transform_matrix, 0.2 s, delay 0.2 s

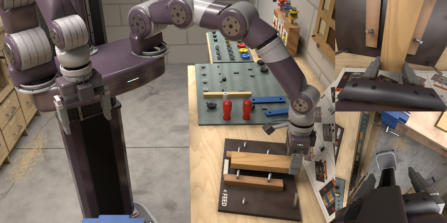R 322 -138 1162, 0 0 -100, 0 -100 0, 94. L 544 385 920, 1 1 -100, -73 69 0, 57. Base. Camera 1030 -325 1630, -73 43 -54, 53 85 -4
right matrix: 1.000 0.000 -0.002 0.322 0.000 -1.000 -0.002 -0.138 -0.002 0.002 -1.000 1.162; gripper: 0.094
left matrix: -0.686 -0.728 0.006 0.544 -0.728 0.686 0.006 0.385 -0.008 0.000 -1.000 0.920; gripper: 0.057
base: 0.000 0.000 0.000

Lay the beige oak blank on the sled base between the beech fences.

right matrix: 1.000 0.000 -0.001 0.322 0.000 -1.000 -0.002 -0.138 -0.001 0.002 -1.000 1.162
left matrix: -0.686 -0.728 -0.003 0.544 -0.728 0.686 0.001 0.384 0.001 0.003 -1.000 0.916; gripper: 0.047
